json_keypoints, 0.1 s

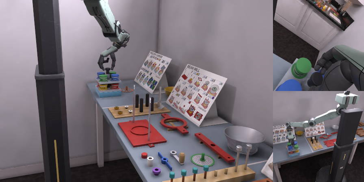R 284 596 199, 0 1 -100, -100 7 0, 43, tips 20 25 149, 31 87 150, 8 87 150, -13 48 80. Base. Camera -120 -1259 600, 31 91 -29, 95 -32 2
{"arm": {"points": [284.4, 595.2, 318.9, 315.8, 593.7, 198.8, 253.0, 597.9, 198.9], "thumb": [19.6, 25.1, 148.9], "index": [30.8, 87.1, 149.5], "middle": [7.9, 87.3, 149.8], "ring": [-13.3, 48.2, 79.8]}, "base": [0.0, 0.0, 0.000]}

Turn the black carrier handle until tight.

{"arm": {"points": [284.5, 595.5, 317.6, 309.6, 593.5, 197.6, 259.3, 598.6, 197.7], "thumb": [19.6, 33.1, 148.9], "index": [30.9, 81.1, 150.5], "middle": [7.9, 79.3, 149.8], "ring": [-13.3, 48.2, 79.9]}}
